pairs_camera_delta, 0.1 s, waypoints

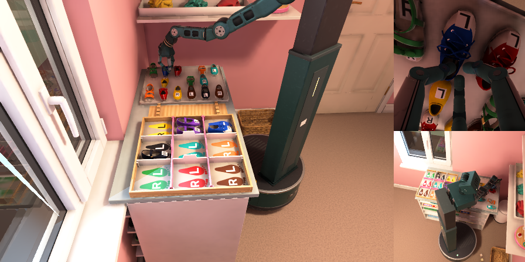R -178 -383 1544, 1 76 65, 99 9 -11, 14, tips 0 -16 153, 13 8 152, -13 8 152. Base. Camera 758, -1 -76 -65

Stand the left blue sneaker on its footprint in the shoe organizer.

position x=+0 y=+5 z=+4 rotation rx=-0.3 ry=+0.0 rz=+0.6 grip=-8 thumb thumb_x=+0 thumb_y=+6 thumb_z=+0 index index_x=-4 index_y=-2 index_z=+0 middle middle_x=+4 middle_y=-2 middle_z=+0 | base forward=+0 left=+0 turn_left=+0.0
